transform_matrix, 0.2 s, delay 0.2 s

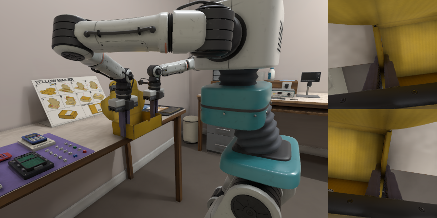R 478 -67 31, 9 0 -100, 4 -100 0, 9. L 476 143 21, 10 0 -100, 4 -100 0, 9. Base. Camera -99 616 300, 58 -78 -23, -81 -59 -4
right matrix: 0.995 0.041 0.092 0.478 0.041 -0.999 0.003 -0.067 0.092 0.001 -0.996 0.031; gripper: 0.009
left matrix: 0.995 0.039 0.095 0.476 0.039 -0.999 0.001 0.143 0.095 0.003 -0.995 0.021; gripper: 0.009
base: 0.000 0.000 0.000

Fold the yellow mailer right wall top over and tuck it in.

right matrix: 0.996 0.041 0.083 0.478 0.041 -0.999 0.002 -0.070 0.083 0.001 -0.997 0.010; gripper: 0.006
left matrix: 0.995 0.037 0.088 0.476 0.037 -0.999 0.001 0.143 0.088 0.002 -0.996 0.014; gripper: 0.000
